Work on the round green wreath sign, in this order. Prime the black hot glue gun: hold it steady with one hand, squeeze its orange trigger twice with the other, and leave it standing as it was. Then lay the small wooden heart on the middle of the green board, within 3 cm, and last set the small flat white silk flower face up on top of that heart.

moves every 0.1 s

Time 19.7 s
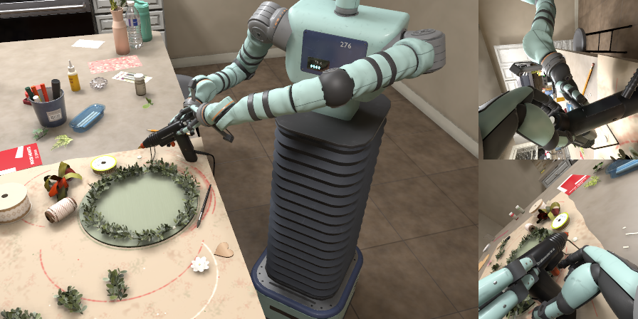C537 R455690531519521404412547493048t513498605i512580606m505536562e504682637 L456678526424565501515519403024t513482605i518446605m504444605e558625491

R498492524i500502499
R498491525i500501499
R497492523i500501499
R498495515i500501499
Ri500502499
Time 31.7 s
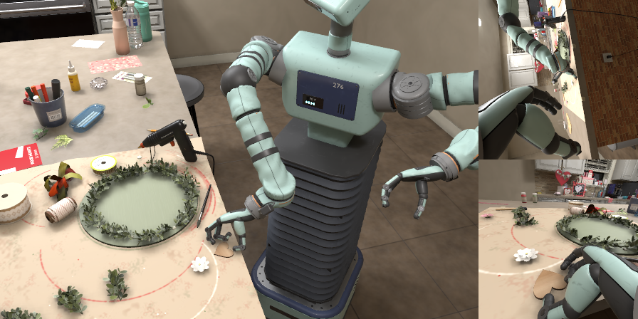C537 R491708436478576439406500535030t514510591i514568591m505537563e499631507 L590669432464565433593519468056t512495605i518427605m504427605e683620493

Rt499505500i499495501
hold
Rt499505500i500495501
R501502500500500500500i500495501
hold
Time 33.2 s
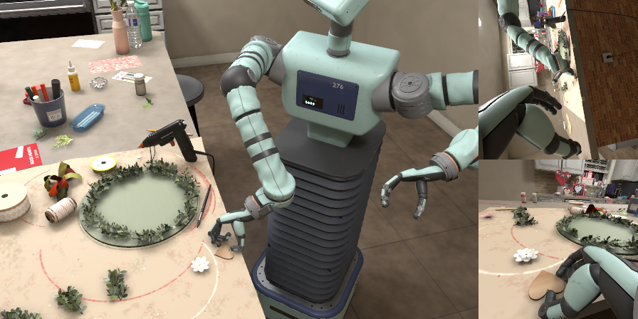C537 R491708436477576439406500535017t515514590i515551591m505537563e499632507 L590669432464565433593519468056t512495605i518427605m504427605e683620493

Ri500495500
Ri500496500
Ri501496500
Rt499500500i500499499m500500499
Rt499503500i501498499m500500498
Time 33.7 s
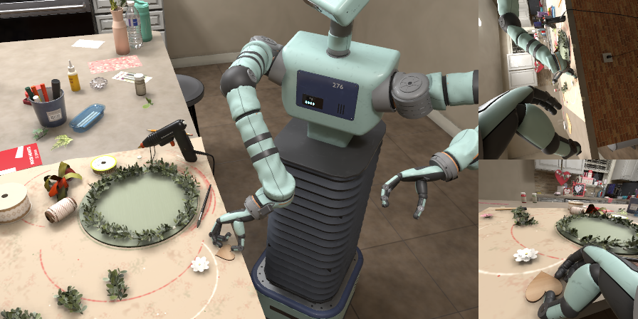C537 R491708436477576439406500535016t515514590i516548591m505537562e499632507 L590669432464565433593519468056t512495605i518427605m504427605e683620493

Ri500497498m500500497
Rt499504500
Ri500495498m500500497
Ri501495498
hold
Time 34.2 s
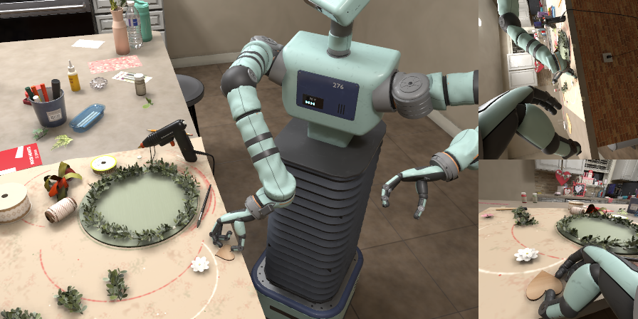C537 R491708436478576439406500535015t515516591i515549592m505537558e499632507 L590669432464565433593519468056t512495605i518427605m504427605e683620493

Rm500500497
hold
R499499501
R499497501m500500498
R499494501
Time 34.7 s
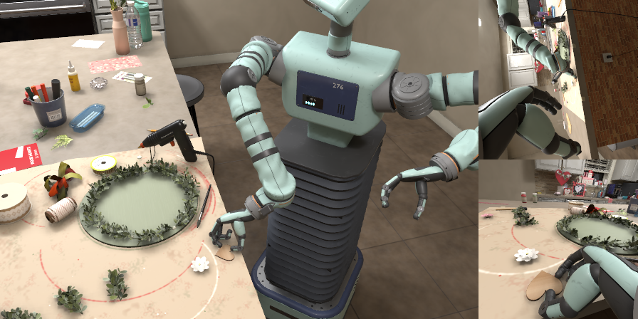C537 R491708436478576439406500535015t515516591i515549592m506537555e499631507 L590669432464565433593519468056t512495605i518427605m504427605e683620493

R499490502t498501499i500496498m500501499
R499483503t499500499
R498476505m500500502
R490468510500502500500
R482464515500504500500
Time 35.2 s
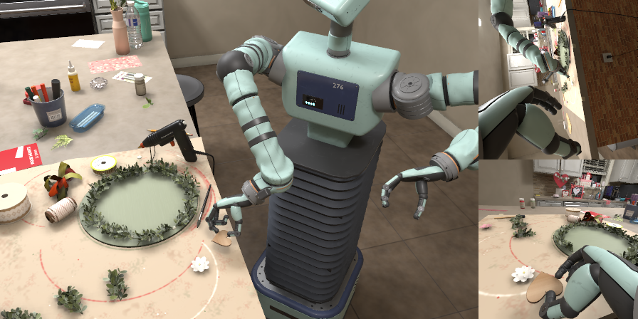C537 R488695438476576440407500537016t514515591i515548592m506537556e497623510 L590669432464565433593519468056t512495605i518427605m504427605e683620493

R473468521500505500500
R466474527500507500500
R463482531500508500500t500502499
R461489532501508500500t500504499i501495498
R460494532501508500500m500500499
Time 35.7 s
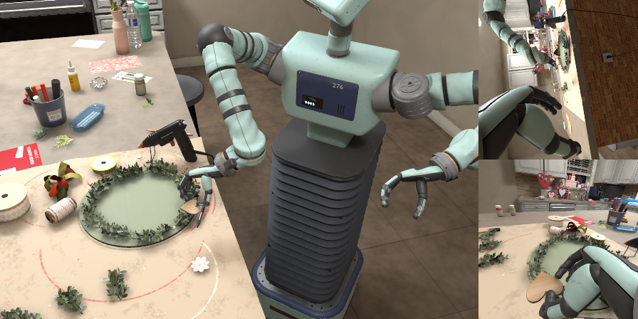C537 R468685453469576443413500548015t514516591i515549592m506537556e484609521 L590669432464565433593519468056t512495605i518427605m504427605e683620493

R460498532500508500500i501494497
R460500532500508500500m500500498
R461502532500508500500t500502498i501495497
R461508532500508501500t500501498i501496498m500500501
R462515531500507501500
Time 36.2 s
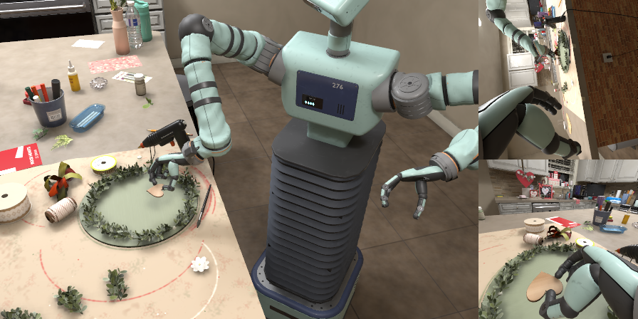C537 R446688470461576448420500561015t514516591i515549593m506537555e471607531 L590669432464565433593519468056t512495605i518427605m504427605e683620493

R467522528501506500500i501495498m500500502
R472527523501506500500
R480529516500504500500
R488527510500502500500
R495522506
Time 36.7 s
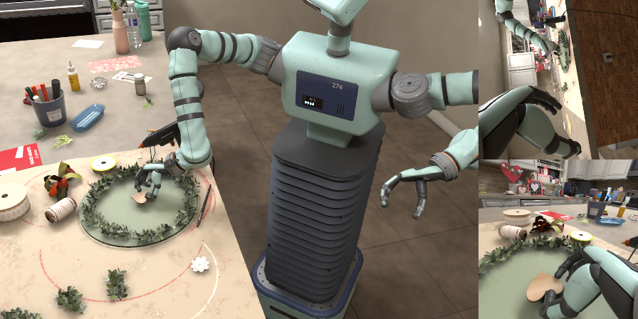C537 R434703479457577452425500566015t514516591i515549593m506537556e464616533 L590669432464565433593519468056t512495605i518427605m504427605e683620493

R499515503
R500507502
hold
hold
Rt500501500i500496498
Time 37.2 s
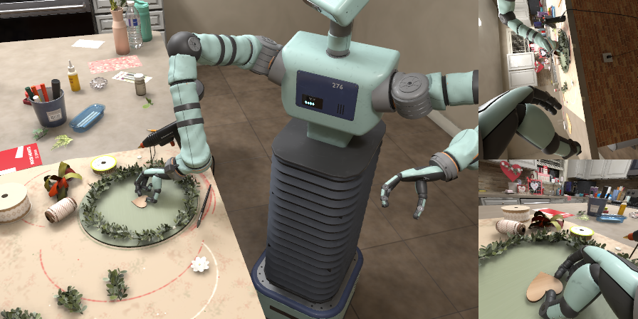C537 R434706479457576452425500566015t514516591i515549593m506537556e463619532 L590669432464565433593519468056t512495605i518427605m504427605e683620493

Ri500499499
R500499501t500499500i500501500
Rt500498500i500502500
Rt500497500i500503500
Rt499494500i499511499m500500502
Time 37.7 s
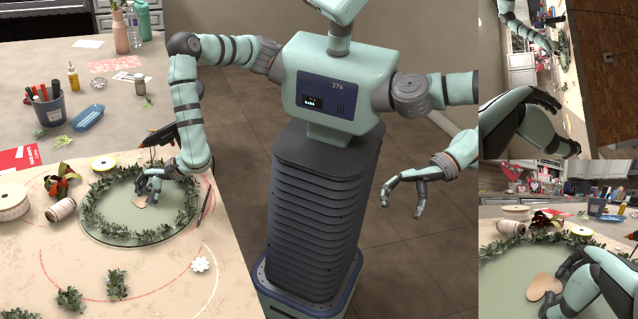C537 R434706479457576452425500566019t514513591i515551593m506537557e463619532 L590669432464565433593519468056t512495605i518427605m504427605e683620493

Ri498513499m500500504
Rt499498500m500500505
hold
Rt499502500
Rt500506500
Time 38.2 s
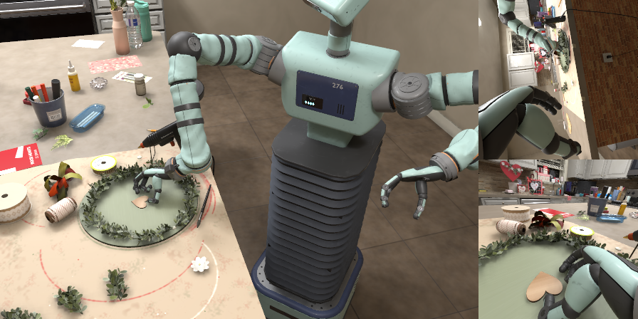C537 R434706479457576452425500566027t513511591i513563592m506537562e463619532 L590669432464565433593519468056t512495605i518427605m504427605e683620493

Rt500503499i501498499
Rt500503499m500500498
Rm500500497
Ri500498500
Rt500499500i499501500m500500502
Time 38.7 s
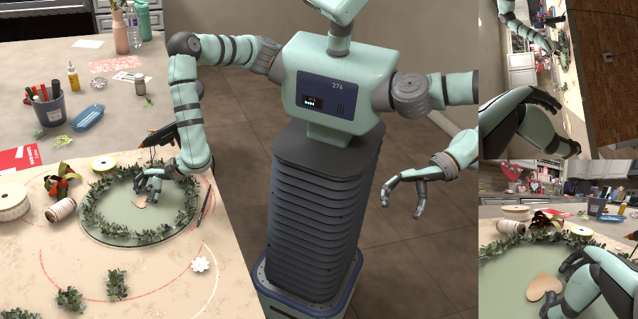C537 R434706479457576452425500566022t513515590i514561591m506537559e463619532 L590669432464565433593519468056t512495605i518427605m504427605e683620493

Rt500501501i499502501
R500497501
R500487501t500501500i500501500
R501475500
R506465495501496500500e501482510
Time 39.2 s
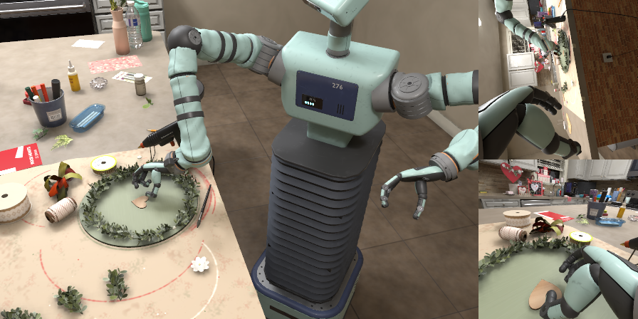C537 R434699478458577452424500566022t513516590i514563591m506537562e463616534 L590669432464565433593519468056t512495605i518427605m504427605e683620493

R511459489503492499500e499483513
R517462482504488499500e503484508
R521471477505485499500
R523479474506484499500
R523486474506484499500
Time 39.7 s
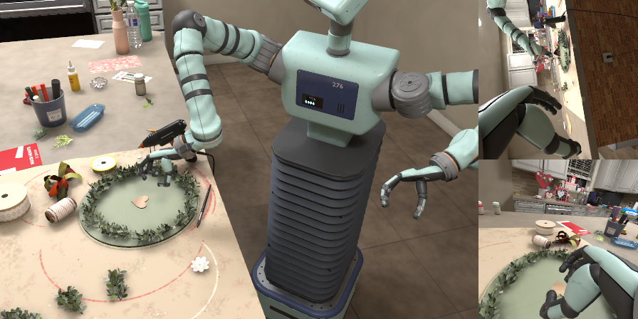C537 R446683466472582451410495544022t513516590i514563591m506537562e466607537 L590669432464565433593519468056t512495605i518427605m504427605e683619493

R522491475505483499500
R523496475505483498500
R522498475505484498500
R523498475505484499500
R523499475505484499500
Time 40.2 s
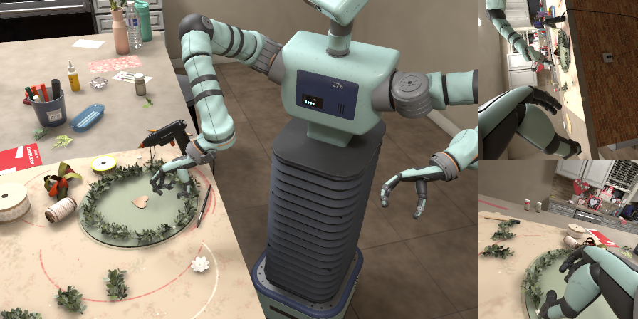C537 R460682452489588454401494513022t513516590i514563591m506537562e471607531 L590669432464565433593519468056t512495605i518427605m504427605e683619493

R523499475506483498500
R523501475506483498500
R522503476505484499500
R520505478504485499500
R518506480504487498500
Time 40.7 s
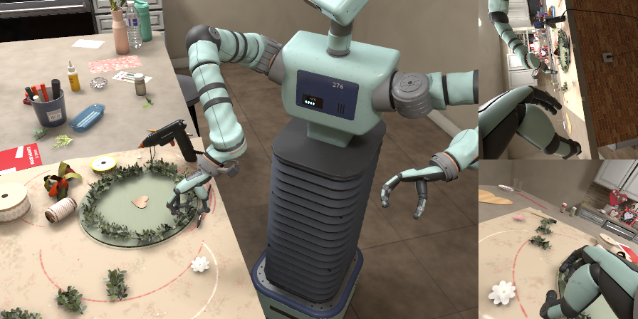C537 R473685438504593463402497482022t513516590i514563591m506537562e476612524 L590669432464565433593519468056t512495605i518427605m504427605e683619493

R514505484503490499500
R510503489502492499500
R506501495501495499500
hold
hold
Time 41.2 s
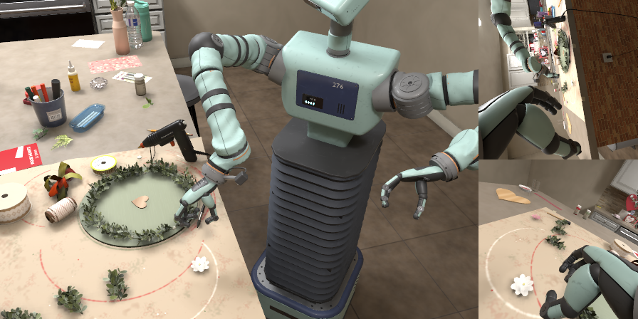C537 R477687434508594467404499472022t513516590i514563591m506537562e478615521 L590669432464565433593519468056t512495605i518427605m504427605e683619493

hold
hold
hold
Rt500499501i500501502m500500501
Rt501496507i500507508m499501508
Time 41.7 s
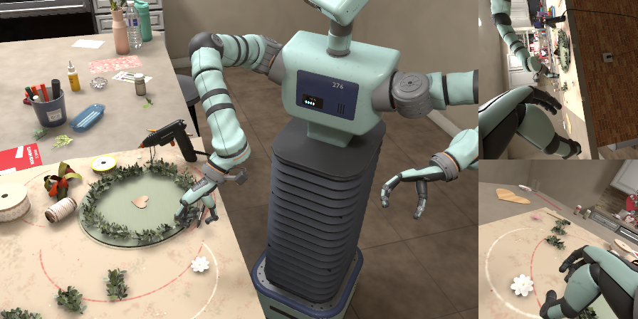C537 R477687434508594467404499473023t513515591i514564593m506537563e478615521 L590669432464565433593519468056t512495605i518427605m504427605e683619493

Rt502488513i501517513m498511529
Rt500480512i503522510m498535540
Rt499480506m499546533
Rt499485501i503506501m500537515
Rt499493499m500519502
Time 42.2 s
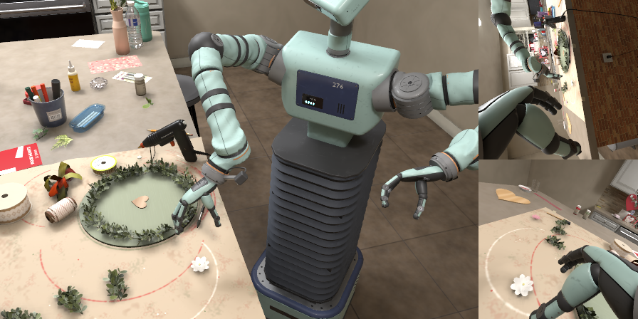C537 R477687434508594467404499473080t513491604i517587605m504581606e478615521 L590669432464565433593519468056t512495605i518427605m504427605e683619493

Ri501501500m500512499
Ri501502499
Rt500499500
hold
Ri500499501
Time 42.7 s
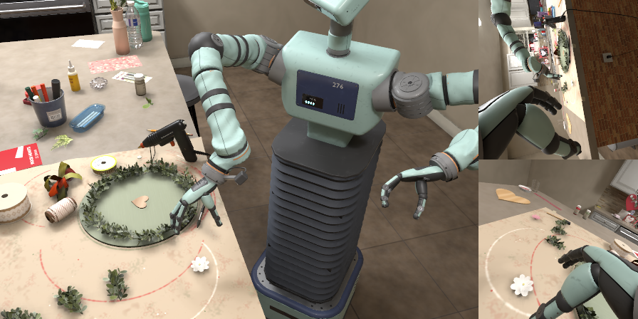C537 R477687434508594467404499473081t513489603i518589604m503590605e478615521 L590669432464565433593519468056t512495605i518427605m504427605e683619493

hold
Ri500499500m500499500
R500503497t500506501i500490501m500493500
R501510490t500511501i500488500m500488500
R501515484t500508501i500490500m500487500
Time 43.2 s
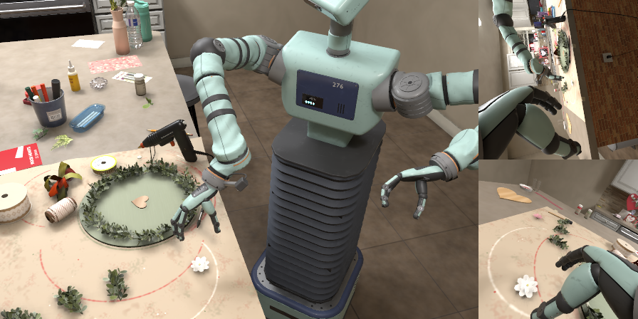C537 R477690430508594467404499473070t513497605i518577606m503581605e479618519 L590669432464565433593519468056t512495605i518427605m504427605e683619493

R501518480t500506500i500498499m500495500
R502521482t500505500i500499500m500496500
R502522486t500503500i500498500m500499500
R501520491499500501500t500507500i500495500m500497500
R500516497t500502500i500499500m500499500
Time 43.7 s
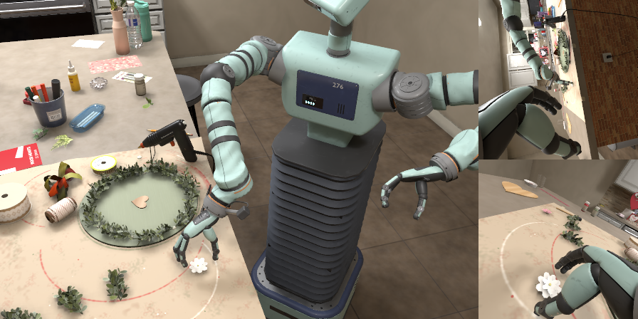C537 R478702422508594467404498473057t513504605i518573605m503575605e486632512 L590669432464565433593519468056t512495605i518427605m504427605e683619493

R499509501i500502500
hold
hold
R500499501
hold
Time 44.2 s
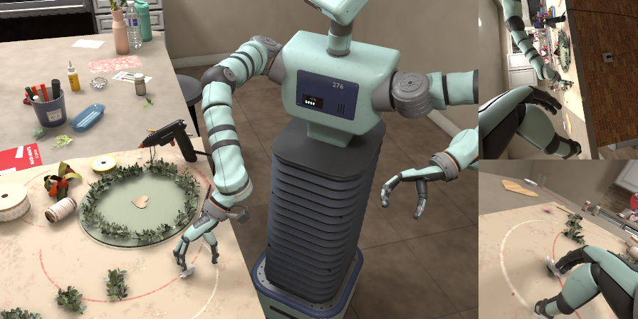C537 R478704422508594466404498473059t513504605i518575605m503575605e486634511 L590669432464565433593519468056t512495605i518427605m504427605e683619493

hold
R500493502
R500485502
R497480502500497500500
R493481502500493500500
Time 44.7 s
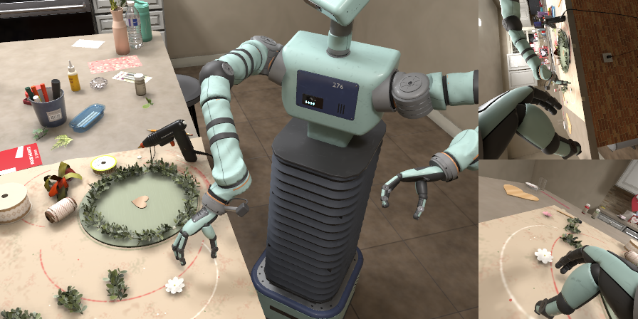C537 R477698422509594467405498469059t513504605i518575605m503575605e485630512 L590669432464565433593519468056t512495605i518427605m504427605e683619493

R489486502500489500500
R484493502500486499500
R483497502500485499500
R485497502500486500500
R491498502500490500500
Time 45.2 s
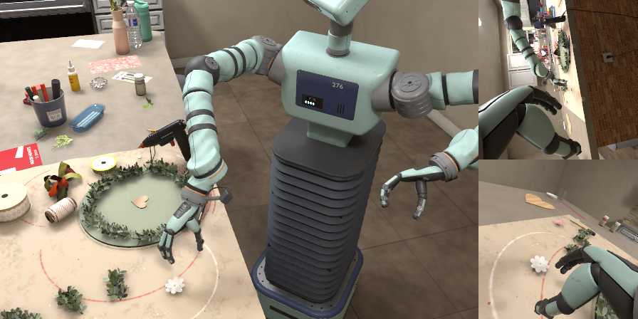C537 R470695422517594471415499447059t513504605i518575605m503575605e476630518 L590669432464565433593519468056t512495605i518427605m504427605e683619493

R496498502
hold
hold
hold
hold
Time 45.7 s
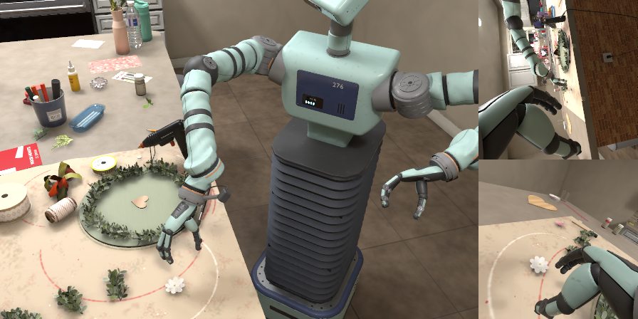C537 R470695422518594471417499445059t513504605i518575605m503575605e475630518 L590669432464565433593519468056t512495605i518427605m504427605e683619493

hold
hold
R500499502
hold
hold
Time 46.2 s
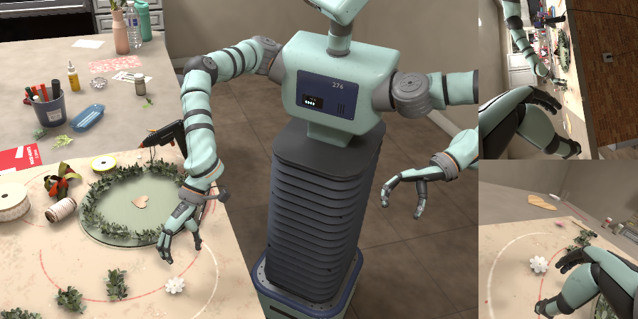C537 R470695422518594471416499445059t513504605i518575605m503575605e474630518 L590669432464565433593519468056t512495605i518427605m504427605e683619493

hold
R500497502 L500500502
Re499502499 L499503501e498503498
R500497502e497503499 L499507501e497506498
Re496504500 L500510501e497509498
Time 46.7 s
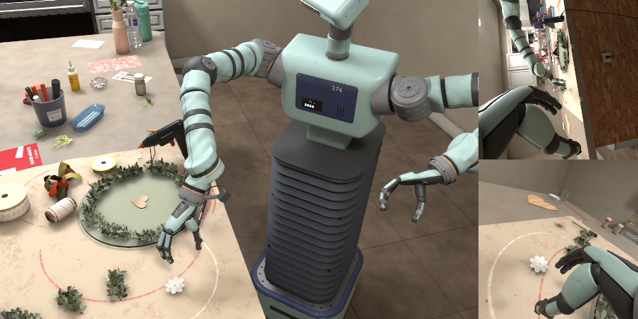C537 R470695422518594471416499445059t513504605i518575605m503575605e474630519 L590672432464565434593519468056t512495605i518427605m504427605e682621493

Re496504500 L500512501e497510499
Re495505500 L500515501e496513499
R500497502e494507500 L500517501e496516499
Re494507500 L500517501e496517500
Re494508500 L500517502e496517501
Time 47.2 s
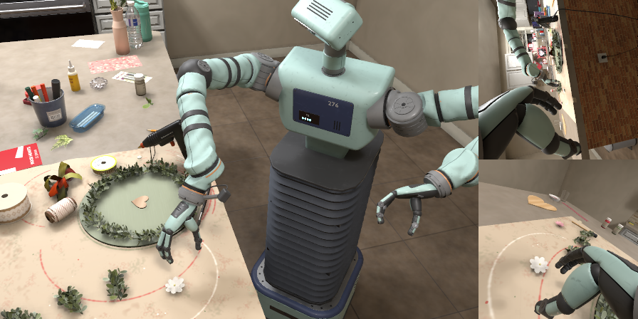C537 R470695422518594471416499445059t513504605i518575605m503575605e470633519 L590682432464565433593519468056t512495605i518427605m504427605e681628493

Re494509500 L500517502e496517501
R500498502e495509500 L500515502e496516501
Re495509500 L500513502e496514501
Re496508499 L500511502e496512500
R500499502e498507499 L500507502e497509500
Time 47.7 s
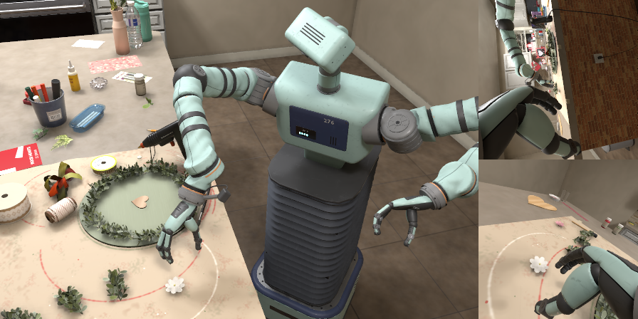C537 R470695422518594471416499445059t513504605i518575605m503575605e467637520 L590690432464565433593519468056t512495605i518427605m504427605e679636495

Re499506498 L501504502e498505499
L501501503e498501498
L500499503
hold
hold
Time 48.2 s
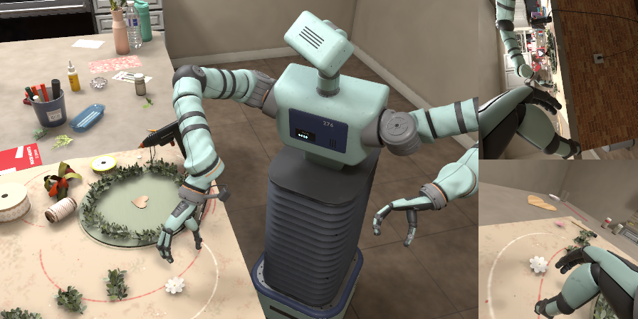C537 R470695422518594471416498445059t513504605i518575605m503575605e467637520 L590691432464565433593519468056t512495605i518427605m504427605e678636496

R497502492
R494504483500501500500
R493505478500502500500
R493505476500502500500
R494509478499502500500
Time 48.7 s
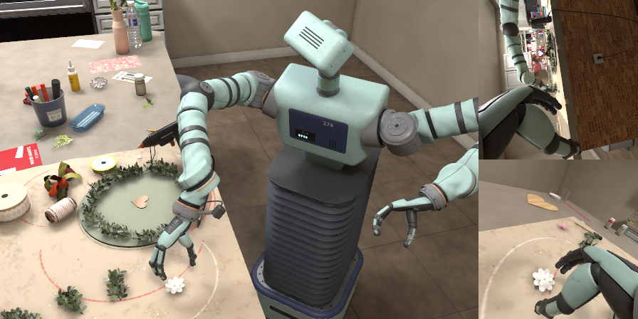C537 R467698411517594471415499447059t513504605i518575605m503575605e472645512 L590691432464565433593519468056t512495605i518427605m504427605e678637496

R494513483499502500500
R496514491
R499512498
R500506501
hold
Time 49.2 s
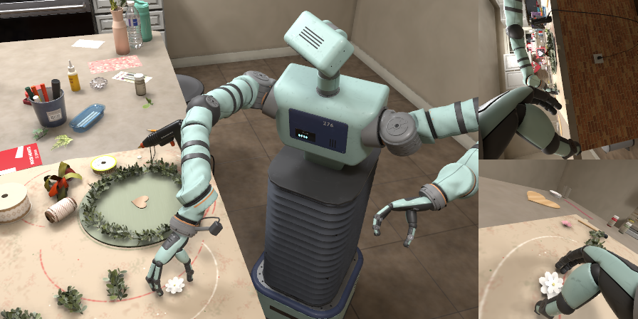C537 R466704407517594470414499448059t513504605i518575605m504575605e476652507 L590691432464565433593519468056t512495605i518427605m504427605e678636496

hold
hold
hold
R500498502
hold
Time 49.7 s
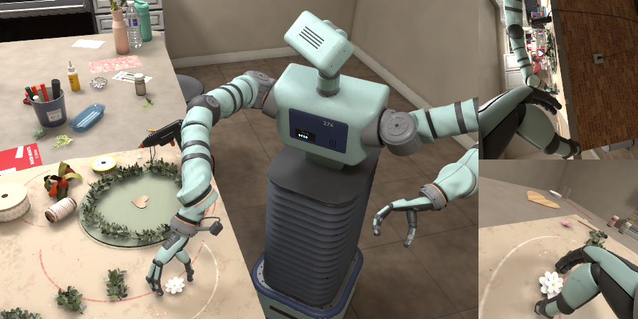C537 R466704407517594470414499448059t513504605i518575605m504575605e476652507 L590691432464565433593519468056t512495605i518427605m504427605e678637496

L500498501
hold
hold
R499499502t499503500i500497500m500497500
Rt499505500i500495500m500495500
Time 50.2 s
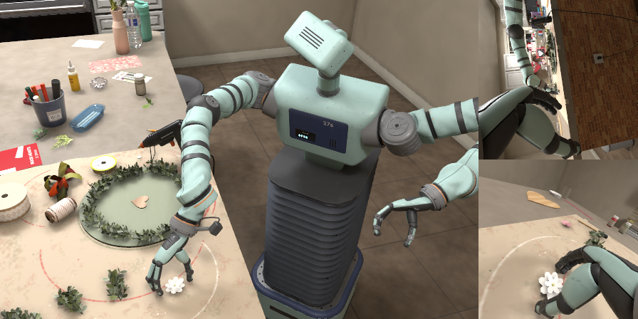C537 R465704407517594470414499448056t513505605i518574605m504574605e476652507 L590691432464565433593519468056t512495605i518427605m504427605e678636496

Rm500495500
Rt500504500i500495500m500495500
Rt500504500i500495500m500495500
Rt500504500i500495500m500495500
Rt500504500i500495500m500495500
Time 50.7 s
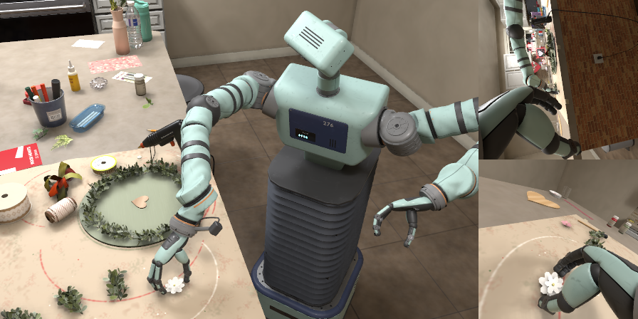C537 R465704407517594470414499448043t512511605i518567605m504567605e476652507 L590691432464565433593519468056t512495605i518427605m504427605e678636496

Rt500504500i500495500m500495500
Rt500499500i501500500m500495500
Ri500501500m500495500
Rt500504500i500498500m499500500
Ri500497500m500501500
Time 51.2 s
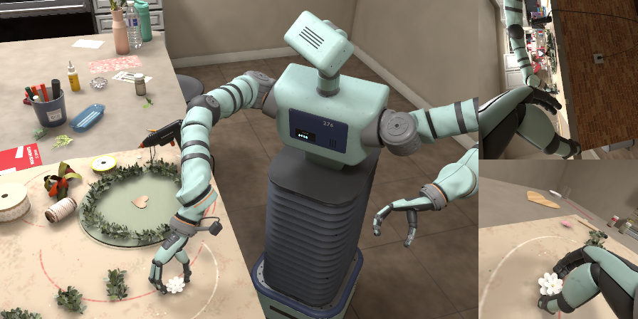C537 R465704407517594470414499448040t512511605i518565605m503563605e476652507 L590691432464565433593519468056t512495605i518427605m504427605e678636496

Rt500506500
R500499502i500497500
Rm500499500
hold
hold
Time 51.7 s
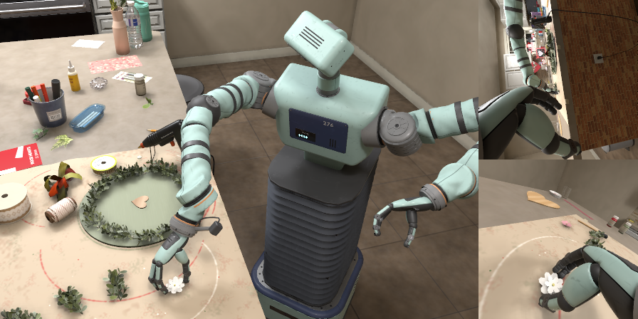C537 R466704407517594470414499448039t512513605i518564606m504564605e476652507 L590691432464565433593519468056t512495605i518427605m504427605e678636496

R500498502
R500496502
R500494502
R500490502t500504499i500497499m500497499
R500483503
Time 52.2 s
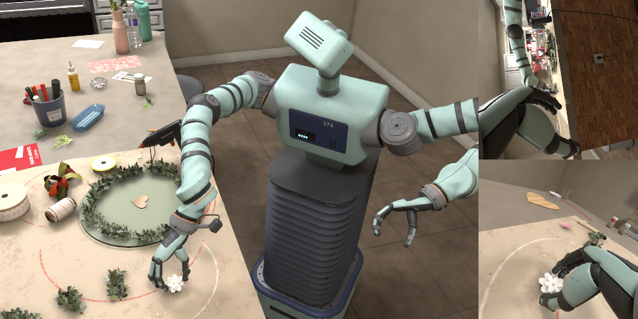C537 R466701407517594470414499448036t513515605i518561605m503564605e477651507 L590691432464565433593519468056t512495605i518427605m504427605e678636496

R498477506500502500500
R494471516500506500500
R489467528500510500500
R484473539500514500500
R481481545500517500500
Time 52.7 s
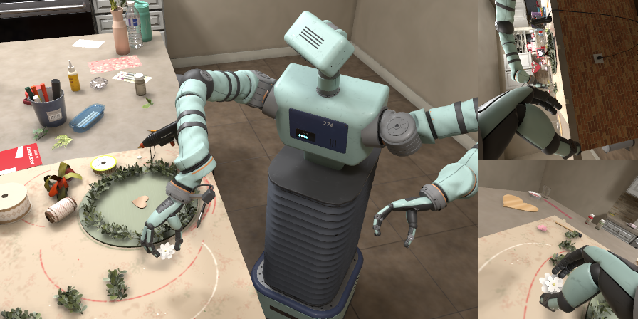C537 R460687419511594467407498464035t513515604i518560605m503564605e472638516 L590691432464565433593519468056t512495605i518427605m504427605e678636496

R480489547500518500500
R480494547501518500500
R480497546501518500500
R480499546501518499500
R480499547501519499500
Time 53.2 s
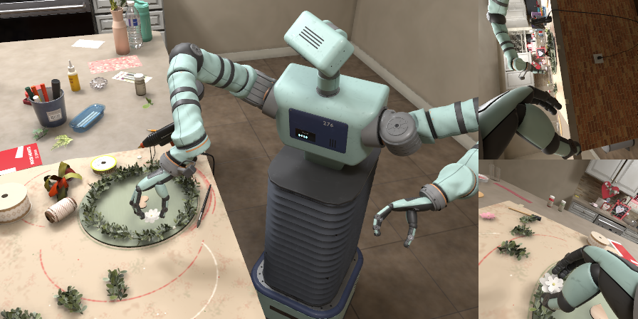C537 R448685444500594465400499498034t513515604i518560605m503563605e464627531 L590691432464565433593519468056t512495605i518427605m504427605e678637496

R480500547501519500500
R481503547501518500500
R480507546501518500500e486502522
R481513544501518500500e485507519
R482519540501516500500e484512516
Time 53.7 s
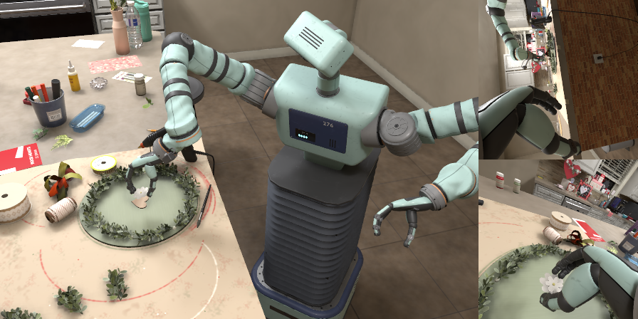C537 R437689468488594467405499531034t513515604i518560605m503563605e457625545 L590691432464565433593519468056t512495605i518427605m504427605e678637496

R487524530501512500500e486514509
R492526519501508500500
R496522510
R499515504500501500500
R500507502
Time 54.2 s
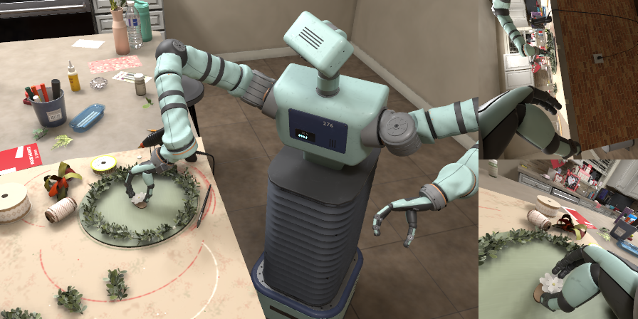C537 R433701475485594469409499540034t513515604i518560605m503563605e452630547 L590691432464565433593519468056t512495605i518427605m504427605e678637496

hold
hold
hold
hold
hold
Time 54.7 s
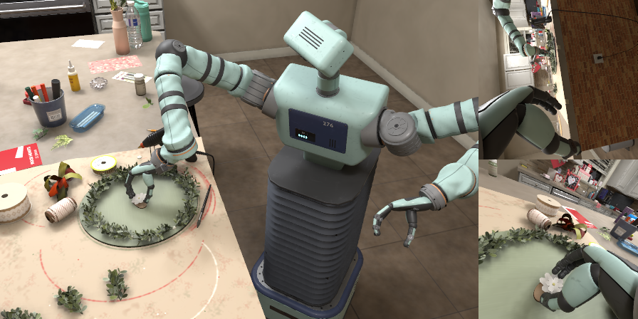C537 R433701475485594469409499540034t513515604i518560605m503563605e452631547 L590691432464565433593519468056t512495605i518427605m504427605e678637496

R501499500
hold
R500498501
hold
hold
